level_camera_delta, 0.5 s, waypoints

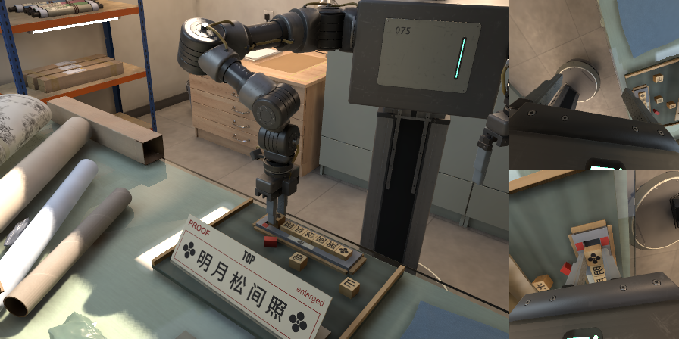R 55 625 921, 0 100 0, 64 0 77, 29. L 485 423 769, 0 100 0, -96 0 -28, 110. Camera 678, 0 48 88, 100 0 0

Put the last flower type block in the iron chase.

R504510496500500500510 L500500500
